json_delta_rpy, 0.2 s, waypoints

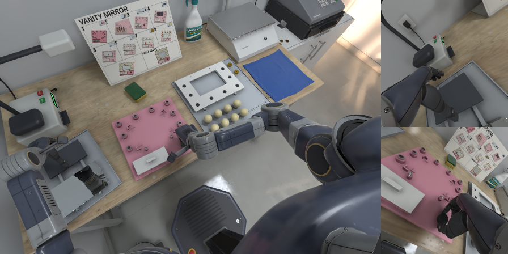R 387 -9 912, -3 0 -100, 100 0 -3, 13, tips 15 26 124, 16 64 125, 6 45 63, -10 42 56, -22 41 51. L 572 437 941, 0 -1 -100, -98 -18 0, 96, tips 15 12 123, 21 -106 124, 4 -106 125, -13 -107 122, -28 -104 102. Base. Camera 153 118 1611, 37 -24 -90, -49 -87 3

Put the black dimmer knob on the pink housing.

{"right": {"position": {"x": -0.9, "y": -0.3, "z": -7.8}, "rotation": {"roll": -0.1, "pitch": 0.2, "yaw": 0.0}, "grip": 0.00, "thumb": {"thumb_x": 1.7, "thumb_y": 19.6, "thumb_z": -5.9}, "index": {"index_x": 2.9, "index_y": -18.2, "index_z": -5.6}, "middle": {"middle_x": 0.0, "middle_y": 0.0, "middle_z": -0.1}, "ring": {"ring_x": -0.2, "ring_y": 0.2, "ring_z": -0.1}, "little": {"little_x": 0.8, "little_y": -0.8, "little_z": 0.6}}, "left": {"position": {"x": 0.2, "y": 0.1, "z": -0.3}}, "base": {"forward": -0.1, "left": 0.0, "turn_left": 0.0}}
